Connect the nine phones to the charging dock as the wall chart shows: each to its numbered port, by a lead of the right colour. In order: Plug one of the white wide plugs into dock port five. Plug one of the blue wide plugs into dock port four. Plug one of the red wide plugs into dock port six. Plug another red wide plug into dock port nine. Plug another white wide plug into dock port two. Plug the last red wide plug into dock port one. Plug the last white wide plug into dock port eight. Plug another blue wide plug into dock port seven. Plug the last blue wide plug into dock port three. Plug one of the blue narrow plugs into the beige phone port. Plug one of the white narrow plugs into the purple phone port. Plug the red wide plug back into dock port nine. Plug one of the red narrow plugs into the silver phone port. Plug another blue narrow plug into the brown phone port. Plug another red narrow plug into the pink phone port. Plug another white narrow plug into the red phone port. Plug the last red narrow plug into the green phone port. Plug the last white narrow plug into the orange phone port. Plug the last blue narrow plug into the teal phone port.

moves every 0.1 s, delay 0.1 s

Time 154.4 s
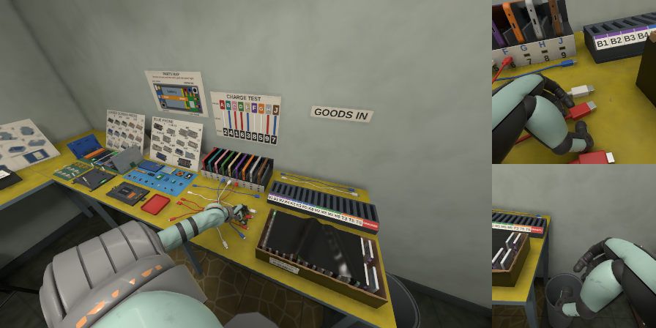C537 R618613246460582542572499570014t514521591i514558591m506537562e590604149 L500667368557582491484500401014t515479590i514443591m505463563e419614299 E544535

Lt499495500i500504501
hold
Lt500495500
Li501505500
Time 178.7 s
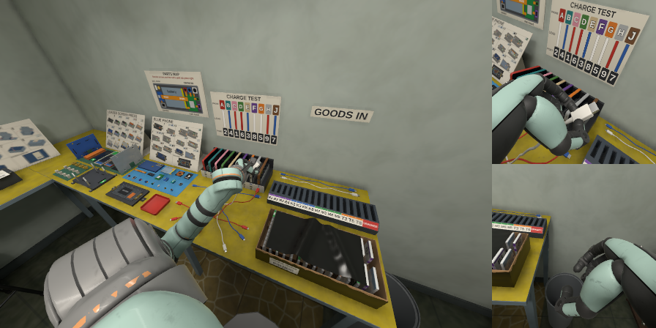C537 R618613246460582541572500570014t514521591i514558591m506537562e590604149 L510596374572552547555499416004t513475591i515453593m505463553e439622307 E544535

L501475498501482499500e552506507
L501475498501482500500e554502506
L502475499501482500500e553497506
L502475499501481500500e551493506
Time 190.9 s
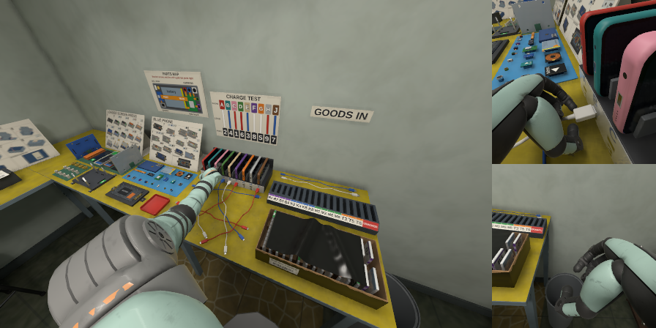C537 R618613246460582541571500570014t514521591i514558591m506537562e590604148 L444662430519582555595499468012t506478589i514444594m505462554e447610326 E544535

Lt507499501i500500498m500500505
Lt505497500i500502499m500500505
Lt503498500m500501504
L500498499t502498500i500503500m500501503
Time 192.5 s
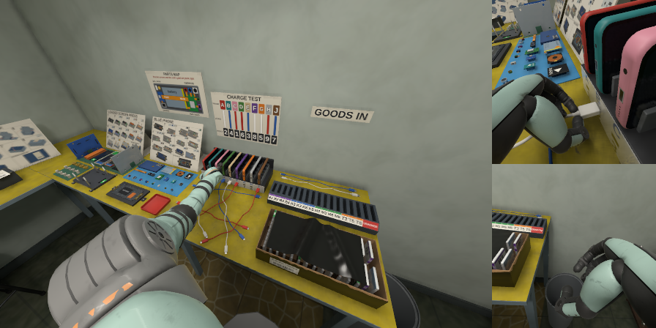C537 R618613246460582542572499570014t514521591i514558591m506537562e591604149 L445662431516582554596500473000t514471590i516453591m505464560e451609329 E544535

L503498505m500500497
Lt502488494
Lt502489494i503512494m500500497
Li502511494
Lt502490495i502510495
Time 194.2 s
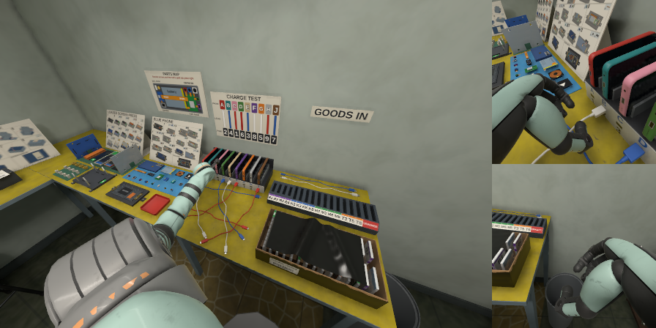C537 R618613246460582541571500570014t514521591i514558591m506537562e590604149 L449642417528582549587500450014t514479590i514442592m505464562e435615314 E544535

L515472481500519499500
L517473480500519499500
L518474479500519500500e477490492
L519477477500519500500e477488492
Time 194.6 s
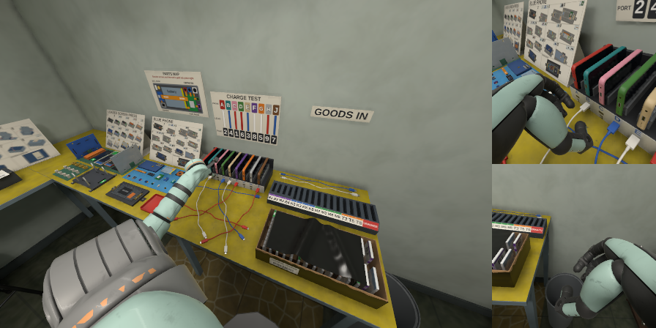C537 R618613246460582541571500570014t514521591i514558591m506537562e591604149 L457631408541582540569500428014t514479590i514442592m505464562e425613309 E544535

L521480476500519499500
L522483475500519499500
L522486475500519499500
L523489474499519499500
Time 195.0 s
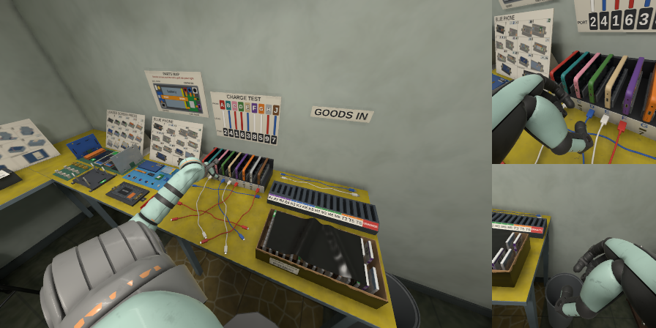C537 R618613246460582541571500570014t514521591i514558591m506537562e591604149 L467623397550582527547501412014t514479590i514442592m505464562e417609305 E544535

L524491473499519500500
L524492473500519499500
L524493474500519499500
L524494474500519499500
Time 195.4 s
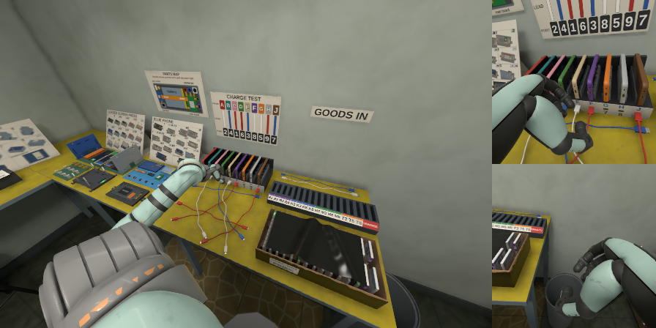C537 R618613246460582541571500570014t514521591i514558591m506537562e590604149 L477620385556582512521500402014t514479590i514442592m505464562e412606303 E544535

L524494473500519499500
L524494473500519500500
L525493474500519500500
L525493474499519499500
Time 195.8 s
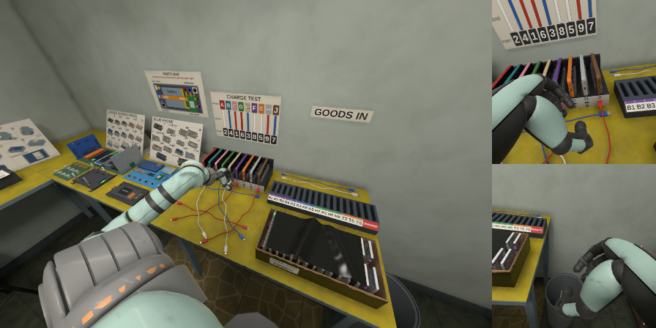C537 R618613246460582541571500570014t514521591i514558591m506537562e591604149 L490618371556583494489501401014t514479590i514442592m505464562e408602303 E544535

L525493473499519499500
L525493473500519500500
L525493474500519499500e504496511
L526493474499519499500e506498513
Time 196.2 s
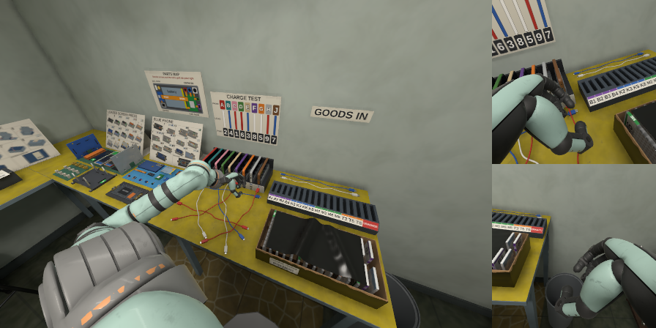C537 R618613246460582541572500570014t514521591i514558591m506537562e591604149 L499616361553582480465500406014t514479590i514442592m505464562e408599306 E544535

L525494474499519499500
L524494475500518499500
L522494477500516500500
L517494482500513500500
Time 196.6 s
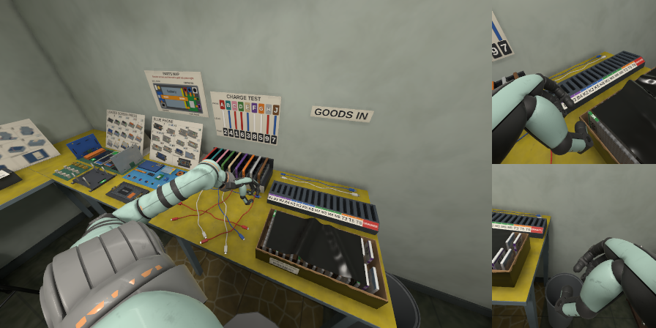C537 R618613246460582541571500570014t514521591i514558591m506537562e590604149 L511614348545582465439500421014t514479590i514442592m505464562e411597314 E544535

L509496490
L503498497500502499500
hold
hold
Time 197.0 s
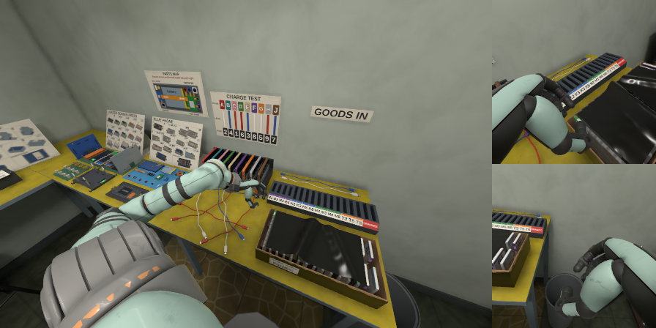C537 R618613246460582541571500570014t514521591i514558591m506537562e590604149 L513613345543582463434500425014t514479590i514442592m505464562e413596316 E544535

hold
Rt500498503i500503505m499500504
Rt500490510i500513512m499504519
Rt500478514i501524513m498524537
Rt501474510i503524508m498544537 L499498499
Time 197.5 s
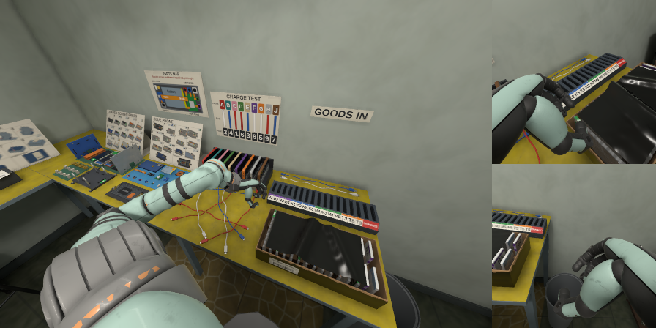C537 R618613246460582541571500570031t514512600i514571603m505540582e590604149 L513613345543582463434500425014t514479590i514442592m505464562e413596316 E544535

Rt499479503i504518501m497545524
Rm501533508
Rt498494498m501517500
Rt499497499
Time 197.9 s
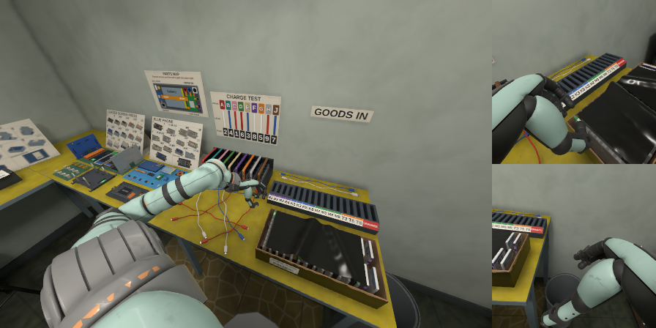C537 R618613246460582541571500570081t513491603i518589604m503586606e590604149 L513613345543582463434501425014t514479590i514442592m505464562e413596316 E544535

hold
Rm500501500
B500503503
B501510510
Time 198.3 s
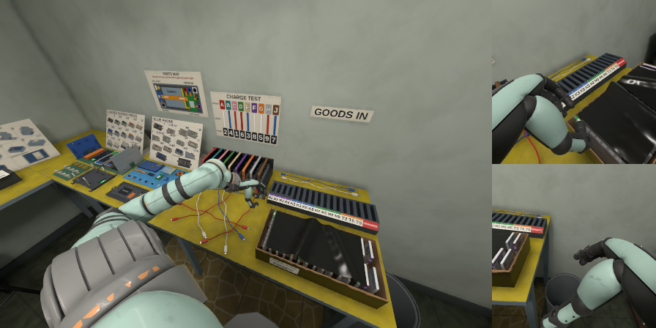C537 R618613246460582541571500570081t513490603i518589604m503590605e590604148 L513613345543582463434501425014t514479590i514442592m505464562e413596316 E544535

B502520519
L497500503499500500500 B502530529
B502538537
B502546544
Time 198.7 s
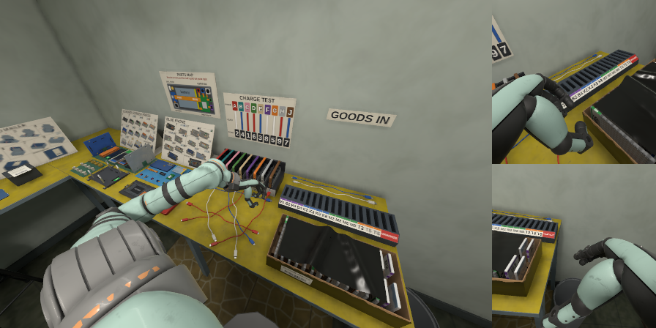C537 R617613247460582542571500570081t513490603i518589604m503590605e589604150 L512613346543582462434500425014t514479590i514442592m505464562e411596317 E544535

B502552551
L498499499 B502558557
B502562561
B502566564
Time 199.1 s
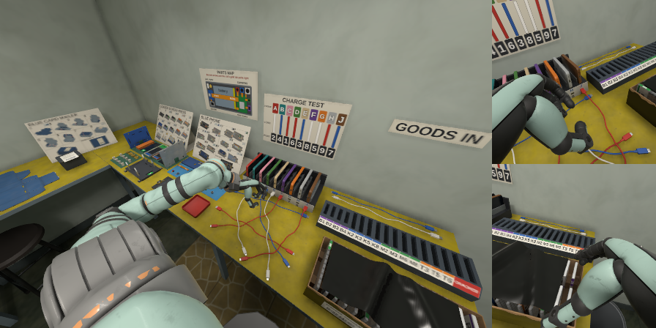C537 R617613246460582541571500570081t513490603i518589604m503590605e590604144 L513613345543582462434500425014t514479590i514442592m505464562e416596316 E544535

B501568566
B501568566
B502567565
B502565563
